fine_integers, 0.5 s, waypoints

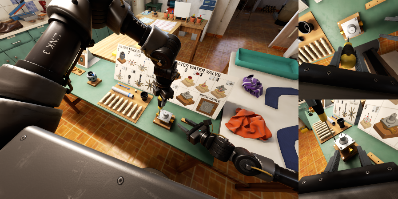R 448 -65 133, 55 72 -42, 79 -61 0, 46. L 480 79 231, -1 0 -100, -71 -70 1, 33. Base. Camera 120 24 705, 58 20 -79, 32 -95 0
44838,-6458,13254,-20787,-10168,-13200,4643,48010,7904,23118,28897,-12152,-51,3275,0,0,0

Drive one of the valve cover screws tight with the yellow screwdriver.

44884,-6460,13206,-20792,-10165,-13187,4643,47704,7757,22900,17676,-25935,8,22,0,0,-2
